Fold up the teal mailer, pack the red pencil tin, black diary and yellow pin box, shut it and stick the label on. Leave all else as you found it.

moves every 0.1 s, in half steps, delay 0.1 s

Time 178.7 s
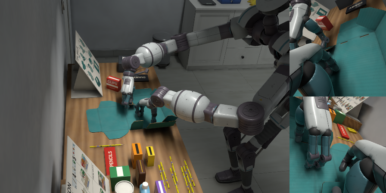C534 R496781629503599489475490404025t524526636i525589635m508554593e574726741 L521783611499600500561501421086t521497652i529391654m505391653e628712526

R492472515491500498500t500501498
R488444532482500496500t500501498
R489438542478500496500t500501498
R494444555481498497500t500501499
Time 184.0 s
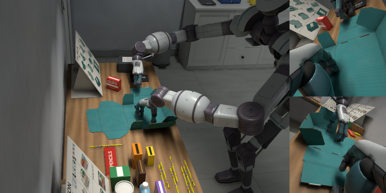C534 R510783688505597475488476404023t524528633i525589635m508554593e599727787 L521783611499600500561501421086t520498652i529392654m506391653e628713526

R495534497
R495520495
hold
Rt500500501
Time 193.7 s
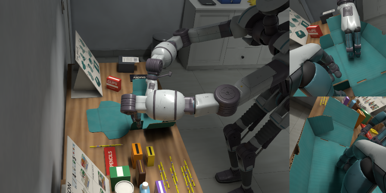C534 R529783633499600500481500402085t521504653i530610654m506610654e580725760 L508772589526596506523500403034t521469654i530414655m506414654e605707551

Rt499506500m500506502 L490506501t500494500
L490506501501502498500t500495500i500506500m500505500
Lt500495500i500506500m500505500
Rt499506501i500502501 Lt500495500i500506500m500505500
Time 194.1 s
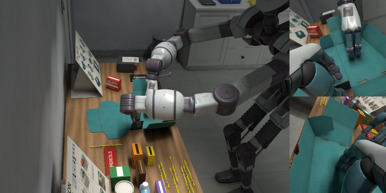C534 R529783634499600500481500402086t521504653i530611654m506610654e580725761 L508772589527596506522500402022t522462654i530421655m506420654e604707552

Lt500495500i500506500m500505500
Rt499506501m499506502 Lt500495500i500506500m500505500
Lt500495500i500506500m500505500
Rt500504500m500502500 Lt500495500i500507500m500505500
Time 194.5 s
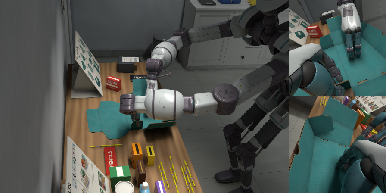C534 R529783634499600500481499402085t522505653i530611655m506610655e580725761 L508772589527596506522500402009t522457654i530429655m506426655e604707553

Rt500507500i500499500m500499500 Lt500494500i500506500m500505500
Rt500511500i500496500m500497500 Lt500494500m500505500
Lt499499499i500502499m500505500
Rt500510501i500497500m500498500 Lt501488495i499510496m500503498
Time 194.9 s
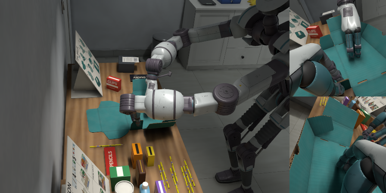C534 R529783633500600499481499402085t522504653i530610655m506609654e580725761 L508772589527596506522500402000t522453655i530433656m505432655e604707553

Rt500508501i500499500m500499500 Lt502476490i499517493m501506496
Rt500506501 Lt504466485i499522490m501508494
Rt500505500i500501500m500500501
Lt504469486i499522490
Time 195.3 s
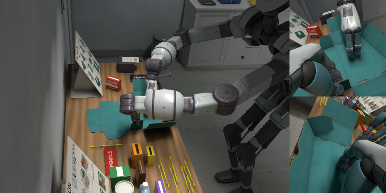C534 R529783633500600499481499402086t522504653i530610655m506609654e580725760 L508772589527596506522500402000t521452653i528435655m506433654e604707553

Rt500504500m500501500 L493506496499500502500m501508496e504492491
L498502499495500514500e529494453
Rt500503501 L511498503493500527500
L520494505492500533500
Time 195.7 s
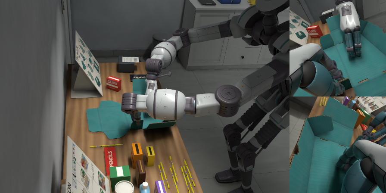C534 R529783633500600499481499402086t522504653i530611655m506609654e580725760 L508772589520598504522499403000t523452653i533435655m507433653e606706549

L522494506493500535500
L523498508493500537500
Rm500501501 L523498510493500537500e570502429
L525500510495502535500
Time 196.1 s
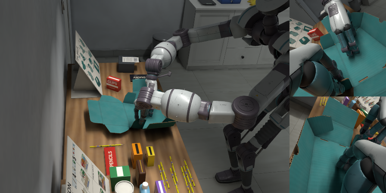C534 R529783633500600499481499402086t522503653i530610655m506609654e580725760 L512771591493600497523499403000t523452653i534435655m507433653e621708531

L528504511497502534500
L532506512504504530500
L537508513511506524500
L539514514515508517500
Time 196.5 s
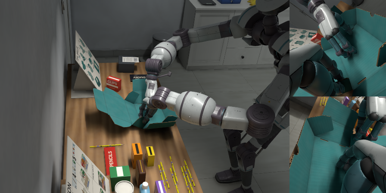C534 R529783633500600499481499402086t522503653i530610655m506609654e580725760 L518770593469595497522504402000t523452653i534435655m507434653e635710519

Ri500502500 L541520514517508510500
L540526512518508506500i495522489m500506497e545528484
L536532511518508504500e541528489
L527536509513506501500e528526495
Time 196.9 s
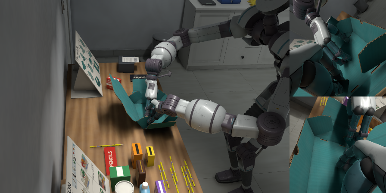C534 R529783633500600499481499402086t522503653i530610655m506609654e580725760 L526773595460591509516517403000t519451653i531434655m506433653e646716514

L519538509t509470487i498524489
L508538508
L501538504
L499540502t510472488i498526488m500508497
